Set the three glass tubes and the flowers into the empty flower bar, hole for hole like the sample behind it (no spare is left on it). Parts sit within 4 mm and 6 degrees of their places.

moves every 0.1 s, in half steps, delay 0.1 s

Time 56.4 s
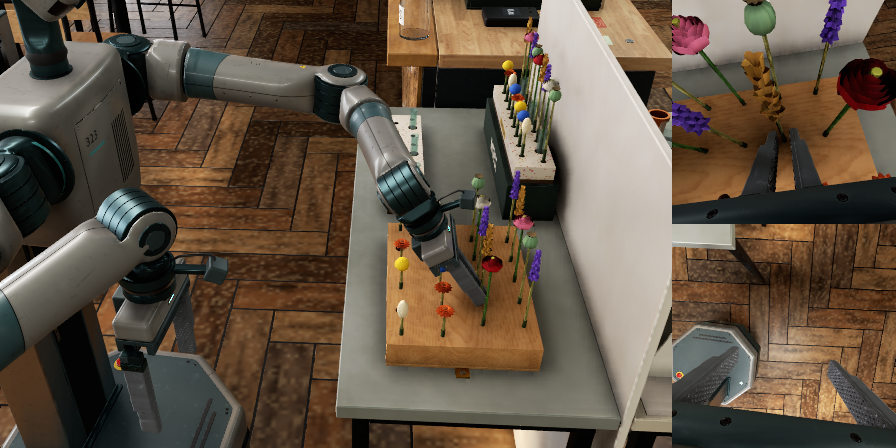C536 R442692420500600500483500401128e377647371 L562722497555584496493500400017e500661581

L499500502500502500490
hold
hold
L497498501500500500500
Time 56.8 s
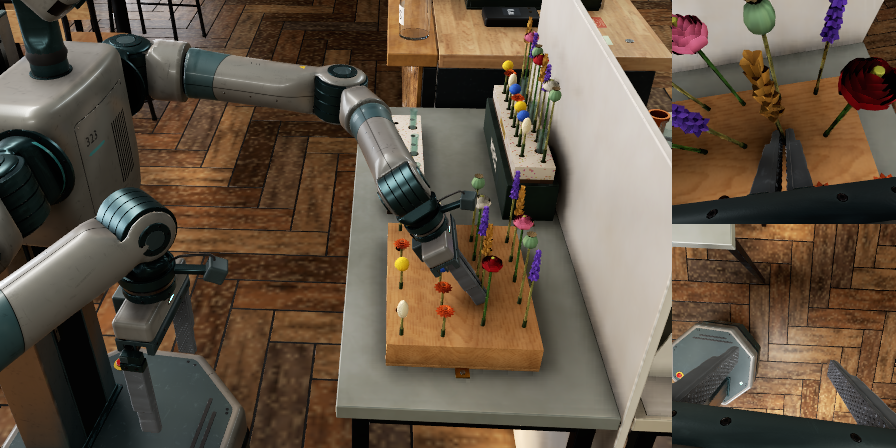C536 R442692420500600500483500401128e377647371 L563722497555584496492500400006e500662581

hold
hold
hold
hold
hold
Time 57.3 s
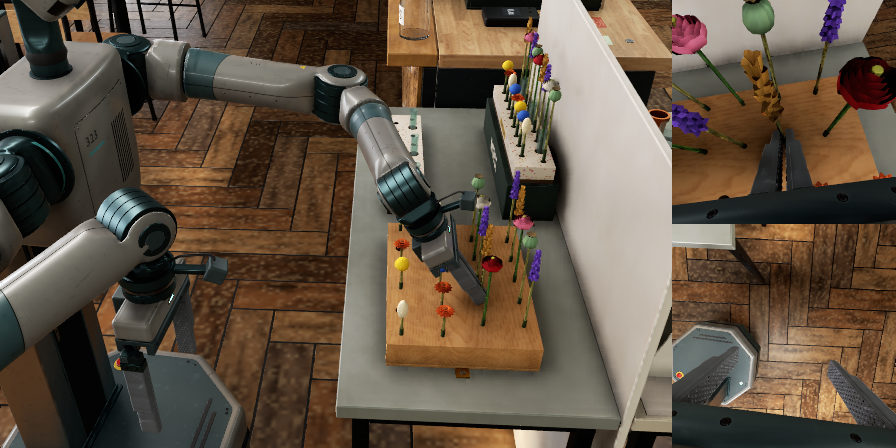C536 R442692420500600500483500401128e377647371 L563722497555584496492500400006e500662581

L498472504e501480498
L498442504
L498398504
L492368507
L475360519e502420519
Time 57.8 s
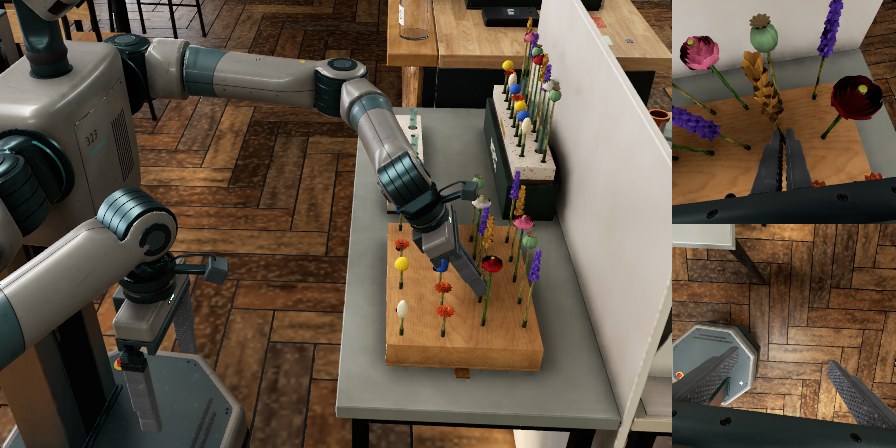C536 R442692420500600500483500401128e376646371 L563715497555584496492500400006e500657582

L454368540
L430392570
L412416597
L404444622
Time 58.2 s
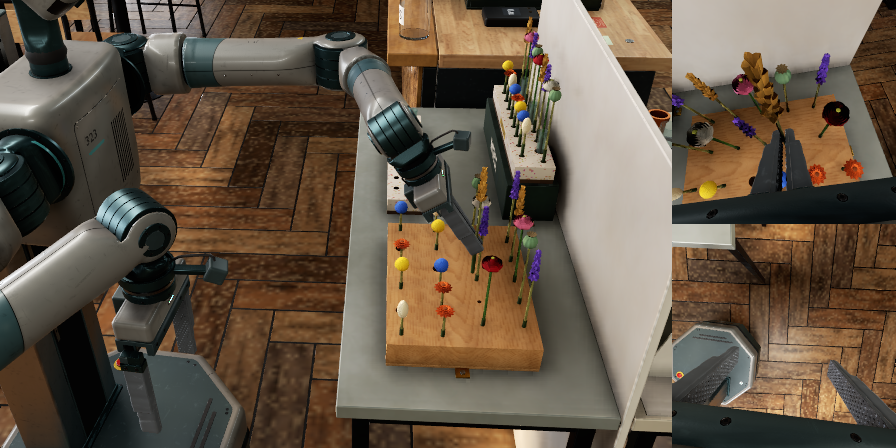C536 R442692420500600500483500401128e376646371 L557695502555583496492500400006e501645588

L406464641e492484639
L420480654e483488652
L433486663
L450492669
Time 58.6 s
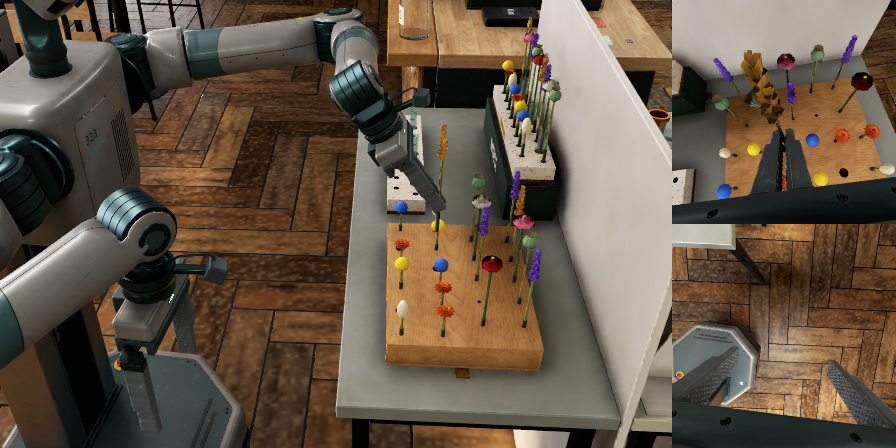C536 R442692420500600500483500401128e376646371 L543687522555583495492500400006e500641610

L465494675
L480496677
L490494678500498504500e429508661
L501494679e420506654
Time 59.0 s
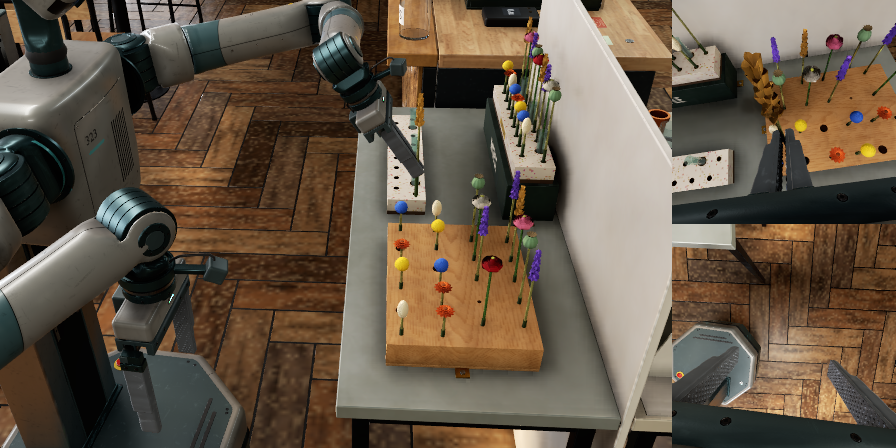C536 R442692420500600500483500401128e376646371 L537686549555583495492500400006e493642636

L508494678e411510648
L514496676501500503500e405514638
L518496676e400512627
L521496675502500501500
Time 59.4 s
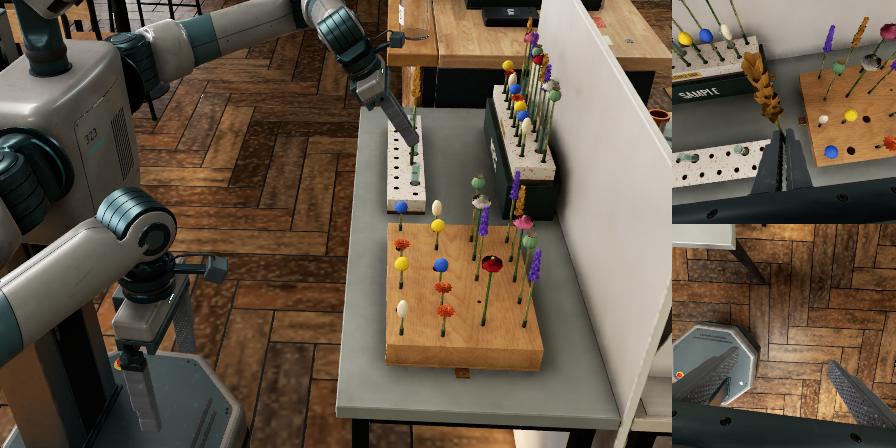C536 R442692420500600500483500401128e376646371 L538685576554584495493499400006e480644660

L523496674
L526498673
L526500673
L528504674502498501500
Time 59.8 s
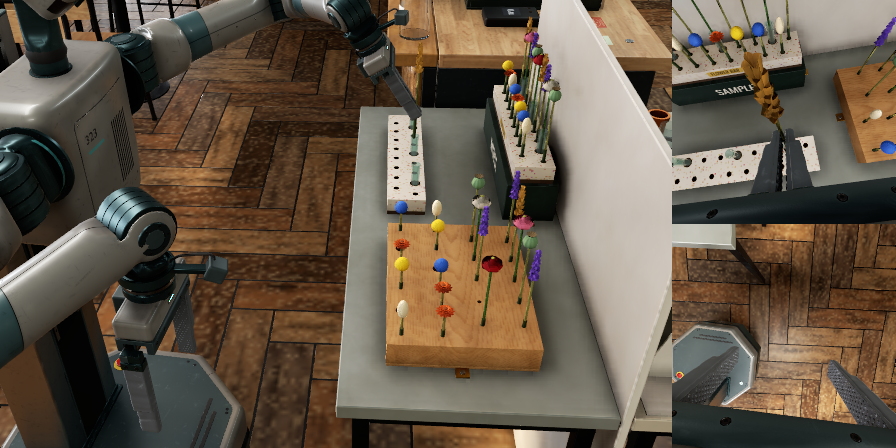C536 R442692420500600500483500401128e376646371 L542685604553585496492500400006e463646678

L526506673
L523510674
L522514673e420508545
L517524673e424508541
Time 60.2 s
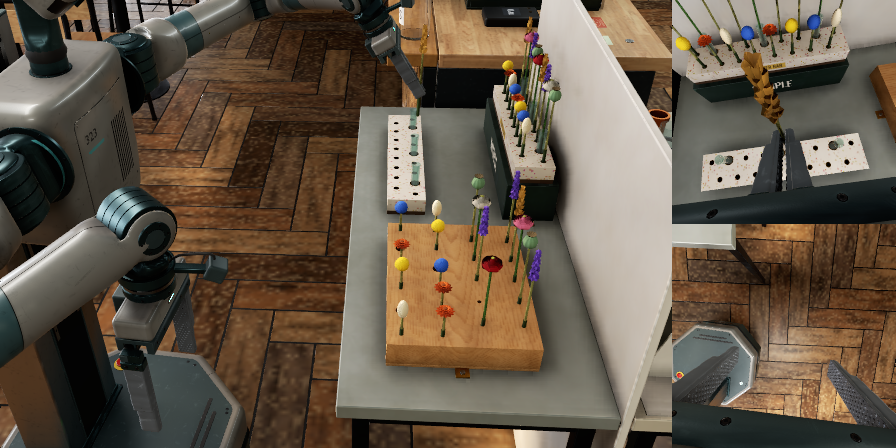C536 R442692420500600500483500401128e376646371 L547686631553585496493500400006e449649688

L512532671e432508534
L507548666e437510529
L501562657
L498580631500500500500
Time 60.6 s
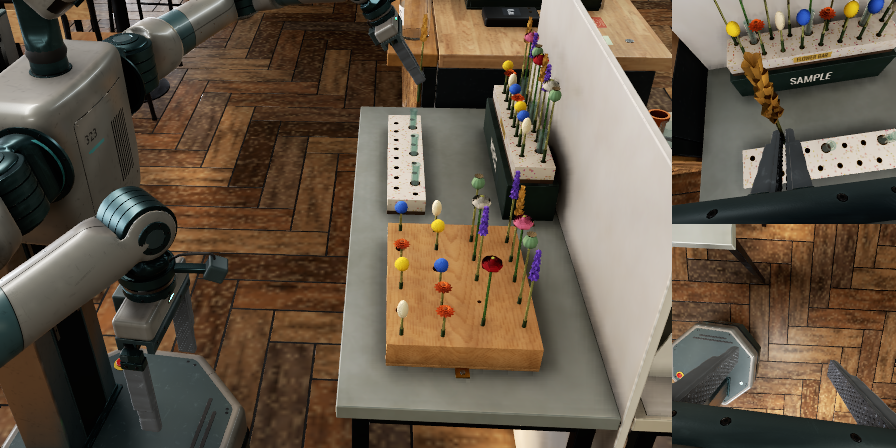C536 R442692420500600500483500401128e376646371 L550691658552585496493500400006e438650695

L493592599
L494588562
L496572531
L496546512
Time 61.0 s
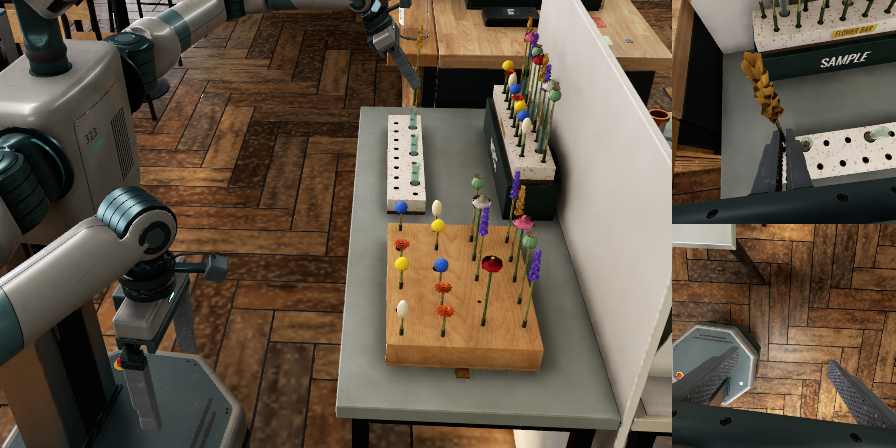C536 R442692420500600500483500401128e376646371 L549705676552585496492499400006e431652697

hold
hold
hold
hold
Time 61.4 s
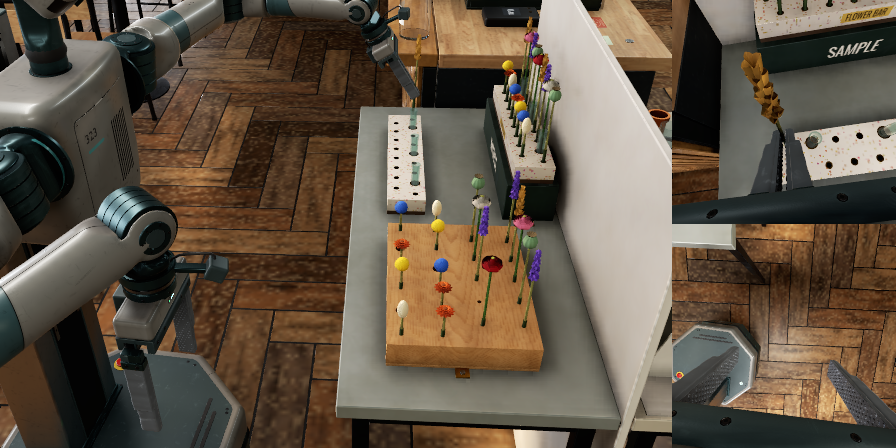C536 R442692420500600500483500401128e376646371 L549711678552585496493500400006e430653697

hold
hold
L499496497
L498496495
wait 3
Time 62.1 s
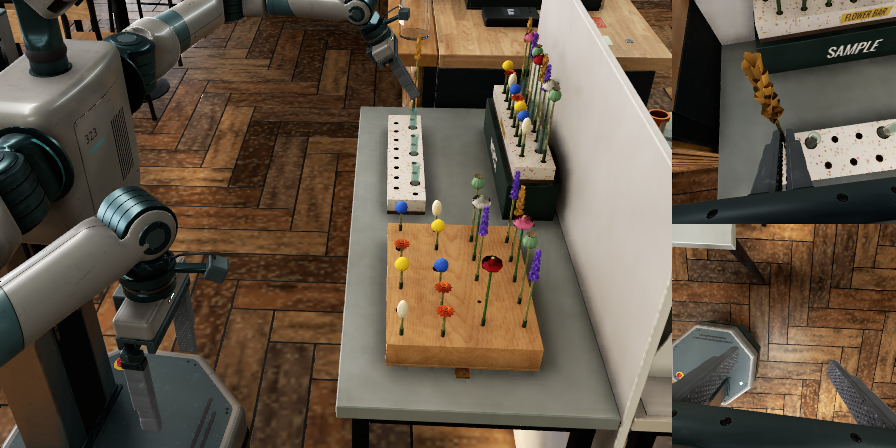C536 R442692420500600500483500401128e376646371 L549711678552585496493500400006e430653697

L498498499
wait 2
L497506501
L497516501501500498500
L496530500
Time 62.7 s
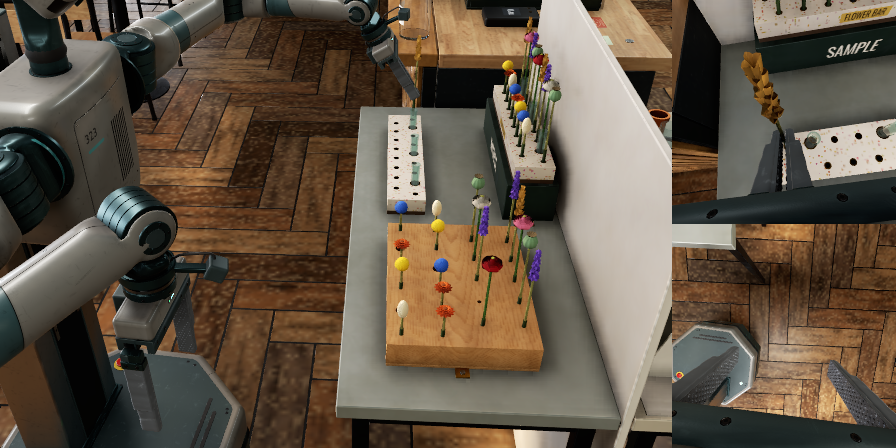C536 R442692420500600500483500401128e376646371 L549711677552585496493500400006e430653697

L496538500
L498544499
L498544499
L498532499
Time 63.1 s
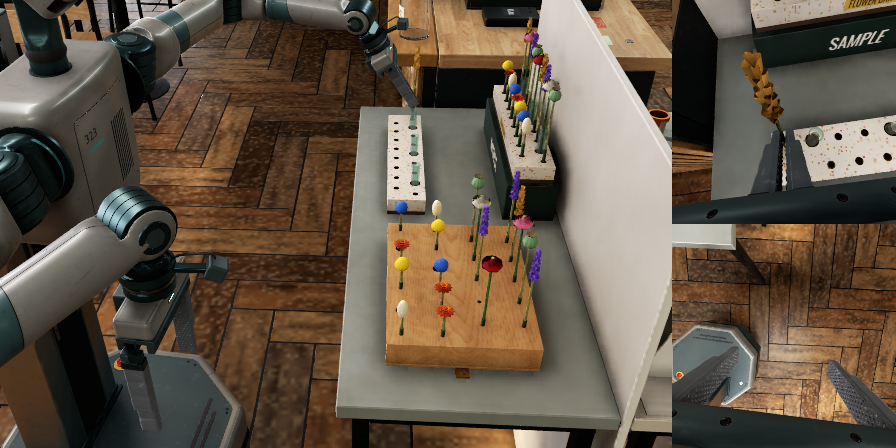C536 R442692420500600500483500401128e376646371 L549718678553585496493500400006e430654698

L498520499
L498508499
L498502499500500500511
hold
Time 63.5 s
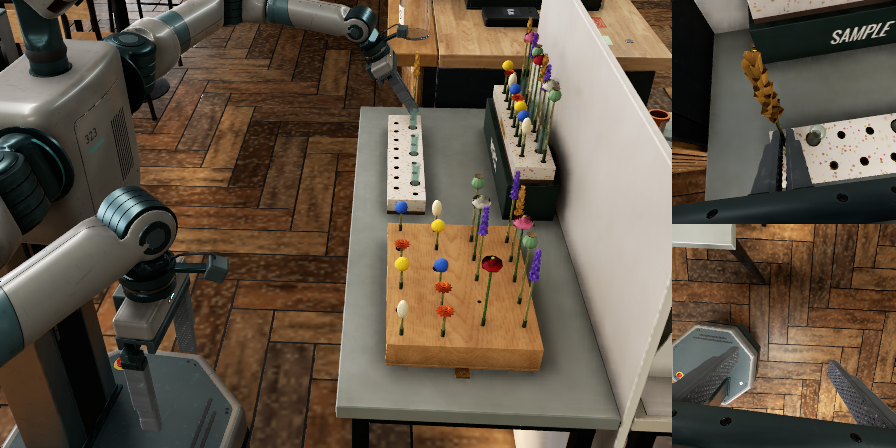C536 R442692420500600500483500401128e376646371 L549721678553585496493500400006e430655697

hold
hold
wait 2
L477488502
L455478500
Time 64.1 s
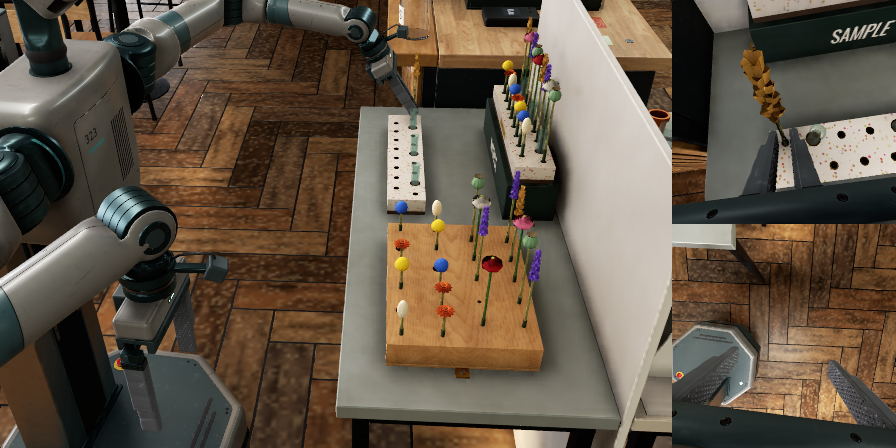C536 R442692420500600500483500401128e376646371 L549721677553585496493500400017e430655697

L441470484
L438466458
L448466414
L460468378
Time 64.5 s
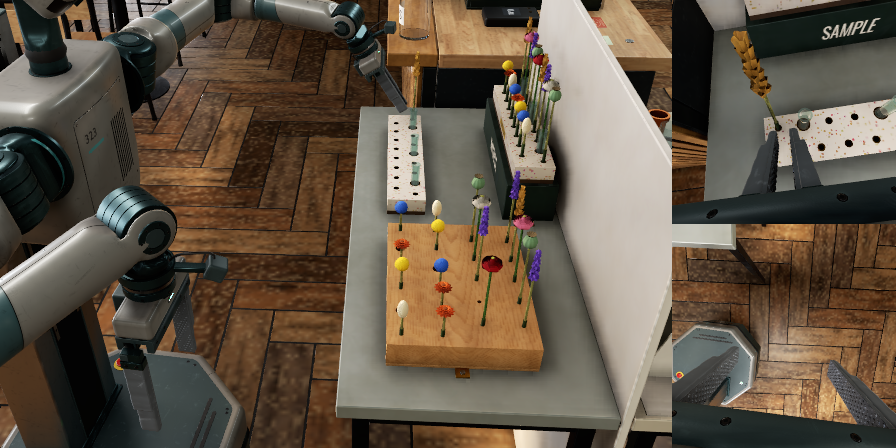C536 R442692420500600500483500401128e376646371 L541717674553585497493500400017e424653700

L476470345
L485472332
Re502502501 L494474326e586506471
L502474325498500499500e602504461
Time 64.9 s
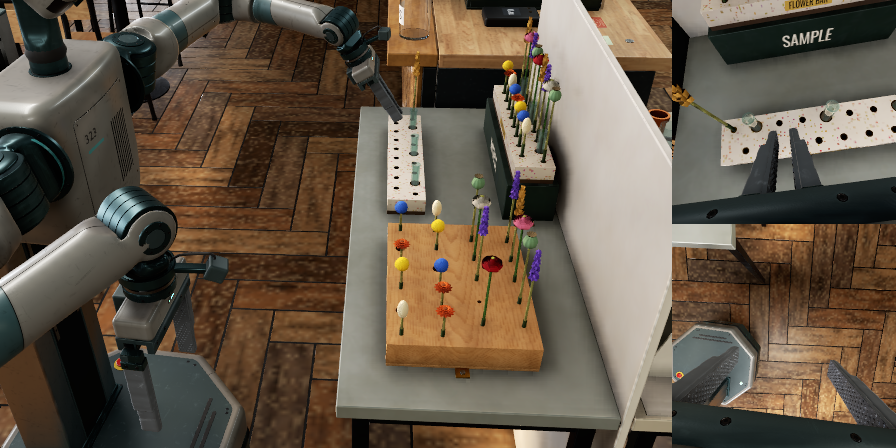C536 R442692420500600500483500401128e376646371 L537713651553585497493501400017e427654699

L508472326e613502451
L512472326e628502436
L514472326e634502423
L517470325e638498410
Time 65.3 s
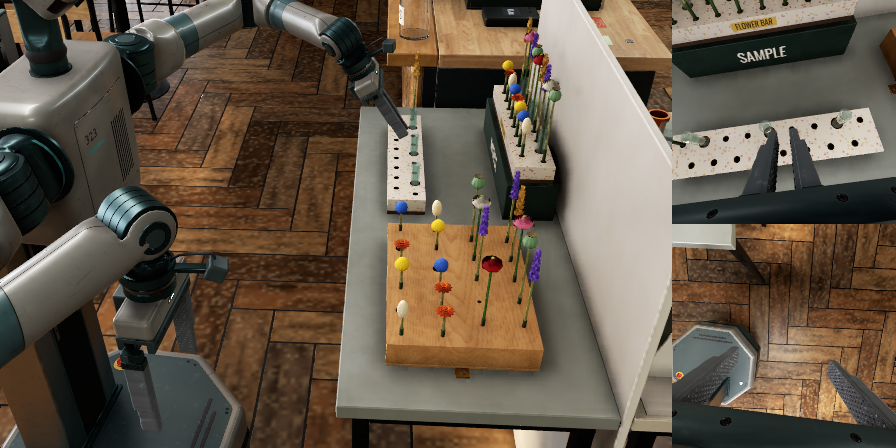C536 R442692420500600500483500401128e377646371 L538709627553585496493500400017e444654691

L520468327e636494400
L523468326499502497500
L525470327
L527470328
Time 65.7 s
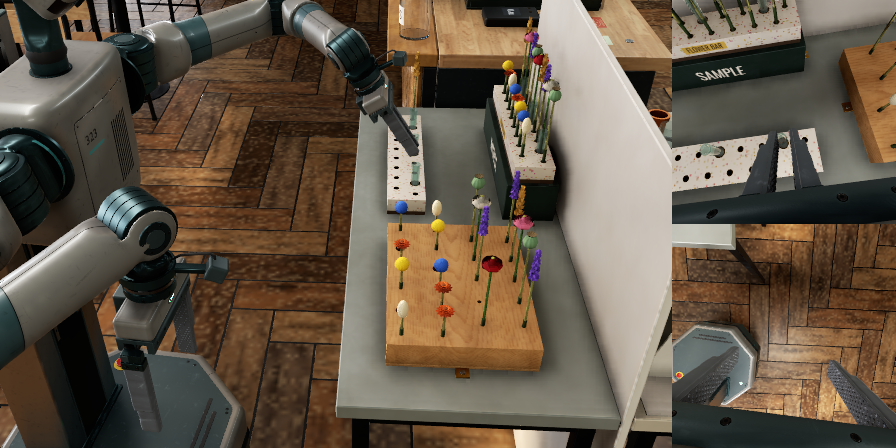C536 R442692420500600500483500401128e377646371 L542704595553584496493500400017e466654676

L527472328e614488358
L527474328e605484346
L529478327e595486344
L529480327499500497500e582490338
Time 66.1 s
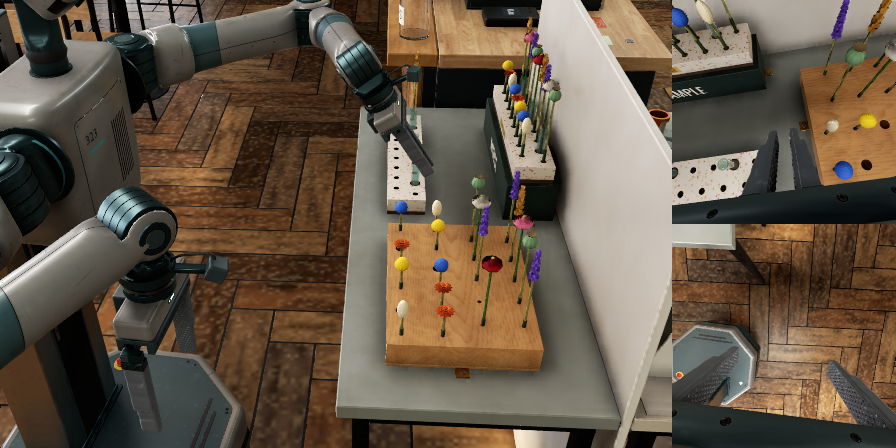C536 R442692420500600500483500401128e376646371 L546700568554584496492500400017e484652655

L529488327e571490334
L527498328
L526514330
L523530335
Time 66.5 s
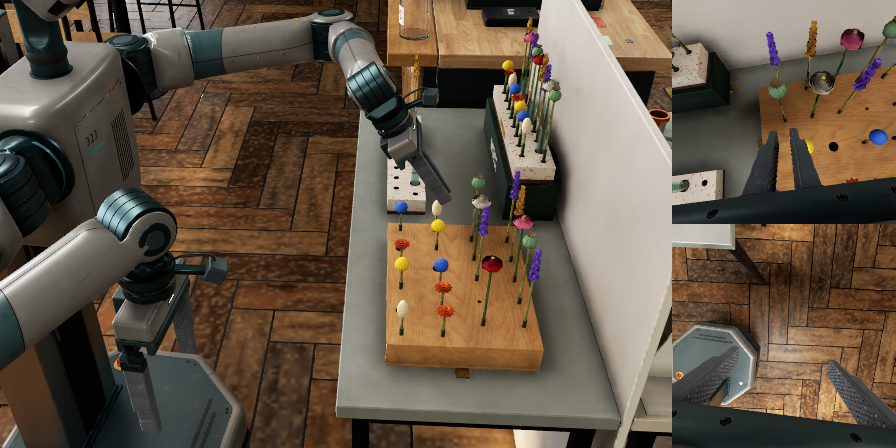C536 R442692420500600500483500401128e376647371 L551699540554584496493500400017e496650629

L521550352
L522564375e514538373
L522566415e506536411
L524558452
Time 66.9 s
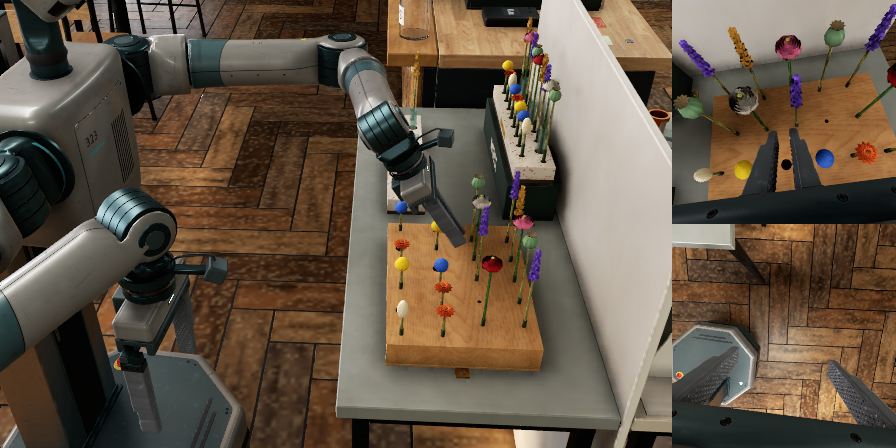C536 R442692420500600500483500401128e377647371 L555707517554584497493501400017e501654605

L518540482
hold
hold
hold
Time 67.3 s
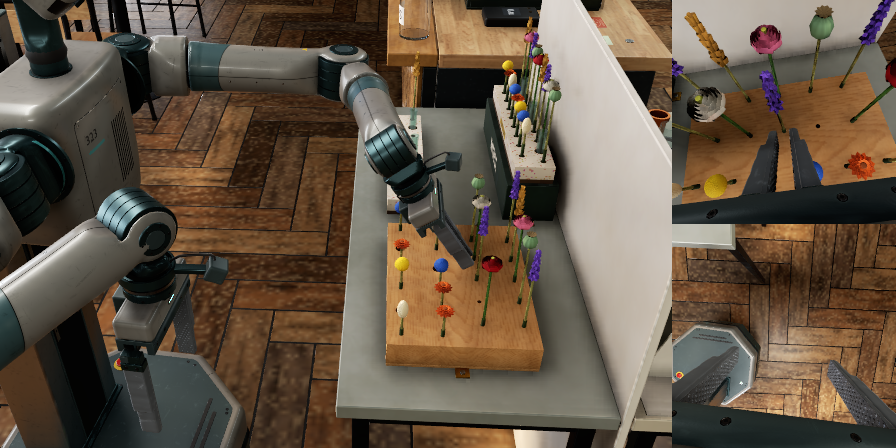C536 R442692420500600500483500401128e376646371 L558713512554584496493500400017e501658598

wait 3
L498498504
L497498505
hold
hold
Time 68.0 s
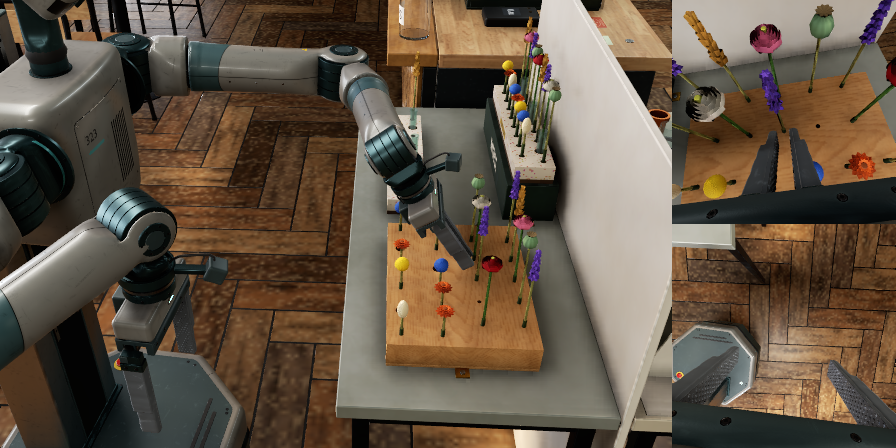C536 R442692420500600500483500401128e376646371 L558713512555584496492500400017e501658598

hold
L499498502
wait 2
L511518501
L522536500
L530548499
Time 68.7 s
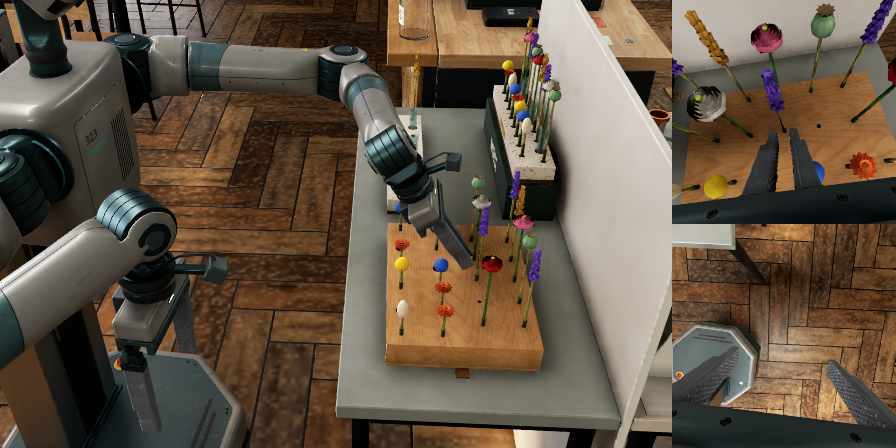C536 R442692420500600500483500401128e376646371 L558714513555584496492500400017e501659598

L529544501
L520532501
L511518501
hold
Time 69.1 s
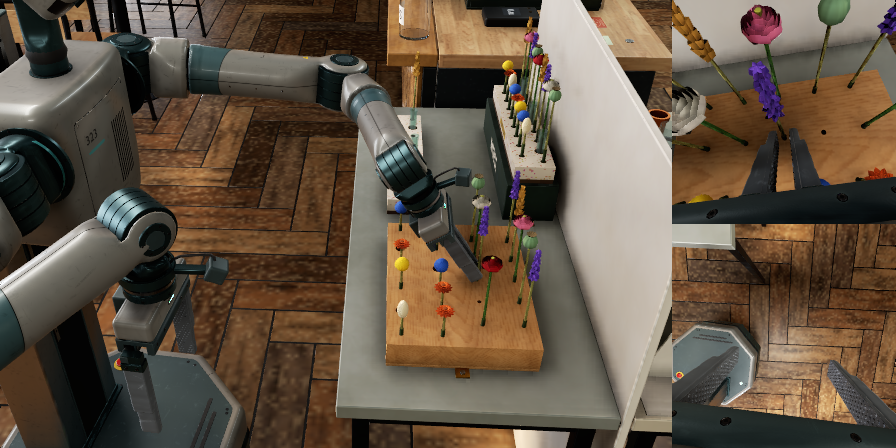C536 R442692420500600500483500401128e376646371 L563721512554584496492500400017e501663597

hold
hold
L498498504500500500491
hold
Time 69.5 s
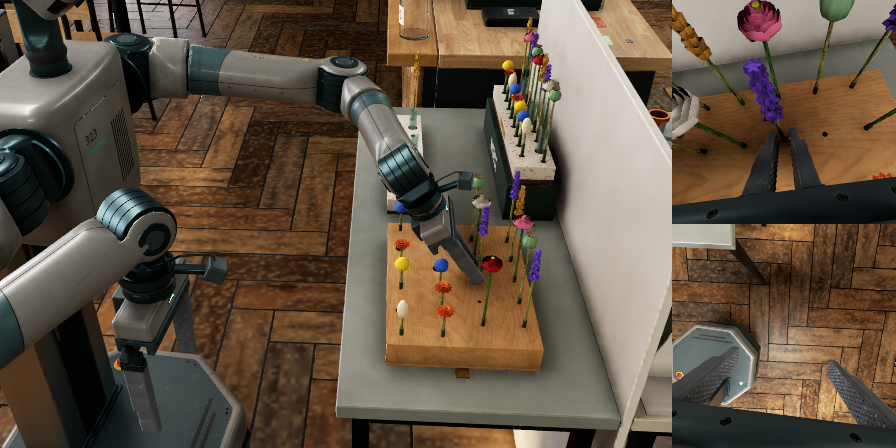C536 R442692420500600500483500401128e376646371 L563722512555584496492500400017e501664596

L498498504
L499498502
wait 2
L499472502
L499444502e503464499
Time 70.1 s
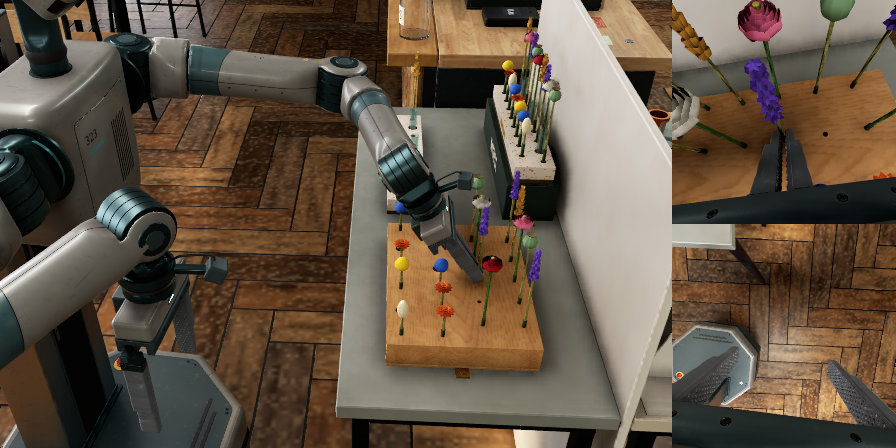C536 R442692420500600500483500401128e376646371 L563722512554584496492500400006e501664596

L496402503
L491374505
L471358514
L445358531e499420529
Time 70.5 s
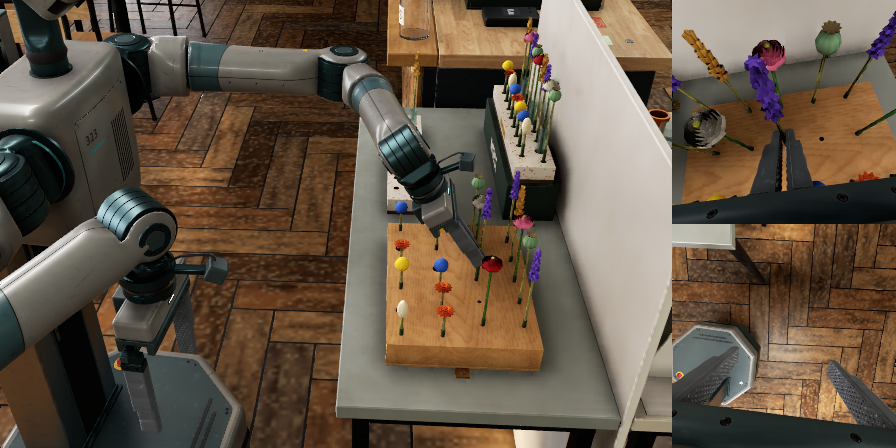C536 R442692420500600500483500401128e376646371 L563711512555584496492500400006e501656597

L425372561
L417394595
L426424628
L440450653e473476641
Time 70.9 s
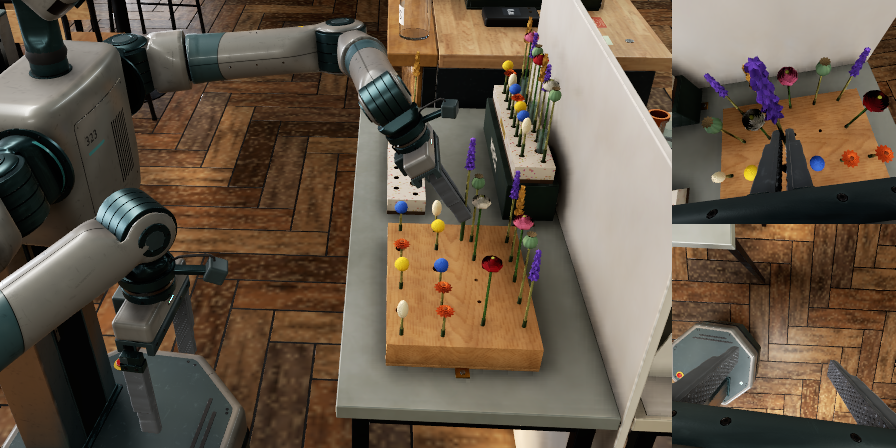C536 R442692420500600500483500401128e376646371 L554690519555583496492500400006e501645606

L457476668
R499498502 L472492675
L483504679
L492510679501498503500e433518654
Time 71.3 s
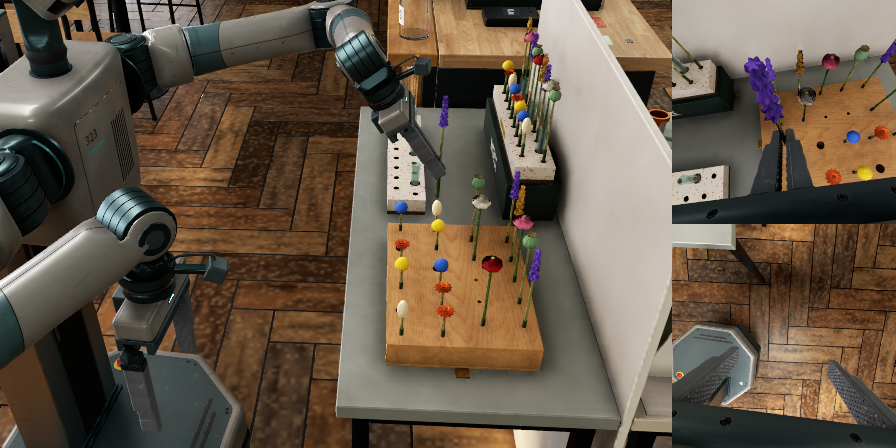C536 R442692420500600500483500401128e376646371 L546684544555583495492500400006e496643630

L498516680e423516647
L501518679
L504522678501500503500
L506522677
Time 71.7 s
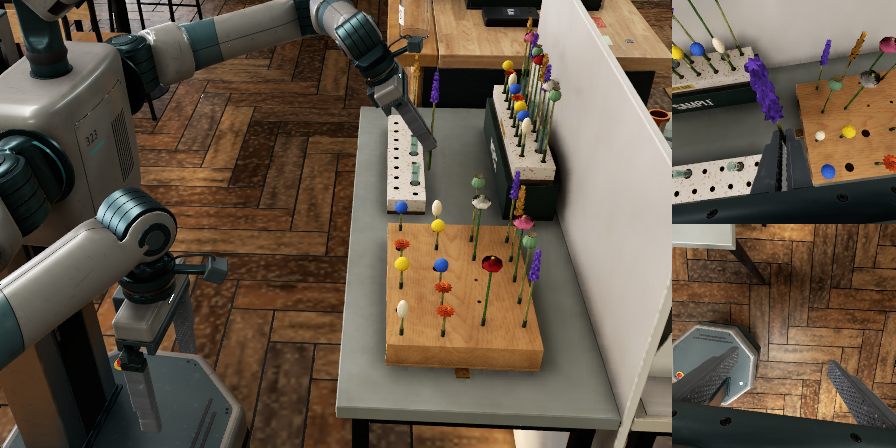C536 R442692420500600500483500401128e376647371 L546686572554584496493500400006e484646654

L506524677501500503500e398518617
L506526677
L506526677
L505530676
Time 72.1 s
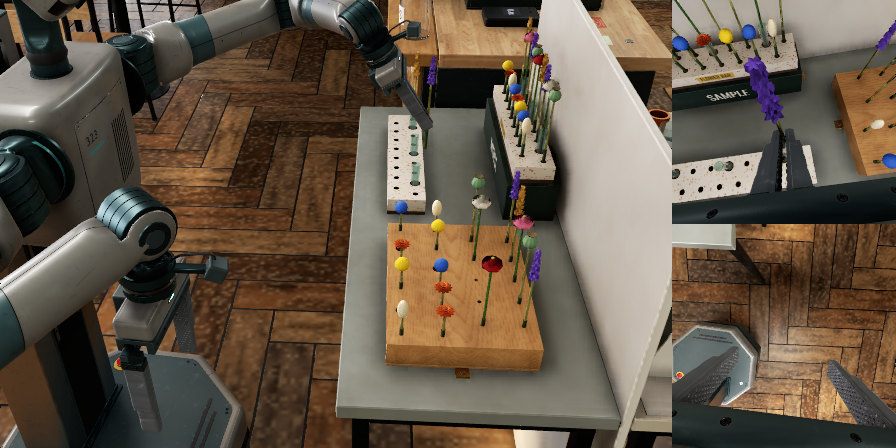C536 R442692420500600500483500401128e376647371 L547690600553585496492500400006e468649674

L503528675
L501530674
L497534673
L495542665
